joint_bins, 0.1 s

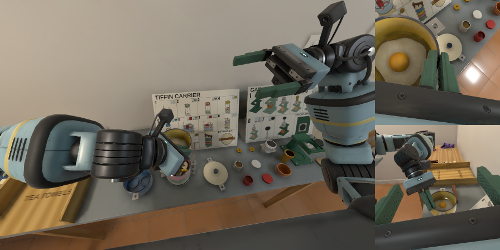R joints 70 40 -6 111 -56 79 -39, 430 -179 454, -2 99 -12, 99 4 17, 110. L joints 107 30 -85 135 -128 67 56, 393 -32 243, 41 -58 -70, -81 -58 1, 5. Torso joints 436. Base. Head -7 45. Camera 179 -10 570, 70 -9 -71, -13 -99 0

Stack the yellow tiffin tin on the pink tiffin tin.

128 128 128 128 128 128 128 255 127 128 127 128 126 128 128 1 128 128 128 128 128 128
